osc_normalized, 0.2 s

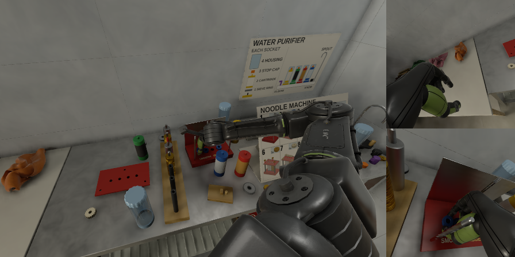R 420 -431 868, 14 11 -98, 63 -77 0, 9, tips 16 30 124, 16 64 125, 7 45 62, -10 43 56, -22 42 51. L 422 257 1178, 1 0 -100, -98 17 -1, 19, tips 15 -23 125, 15 -70 125, 6 -43 75, -10 -40 66, -22 -39 59. Base. Head -44 40. Camera 82 -60 1409, 55 -54 -64, -70 -72 0

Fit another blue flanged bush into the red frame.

[-0.001, -0.001, -0.022, 0.000, 0.000, 0.000, 1.00, 0.000, 0.000, 0.000, 0.000, 0.000, 0.000, 0.000, 0.000, 0.000, 0.000, 0.000, 0.000, 0.000, 0.000, 0.000, 0.000, 0.000, 0.000, 0.000, 0.000, 0.000, 0.61, 0.000, 0.000, 0.000, 0.000, 0.000, 0.000, 0.000, 0.000, 0.000, 0.000, 0.000, 0.000, 0.000, 0.000, 0.000, 0.000, 0.000, 0.000, 0.000, 0.000]
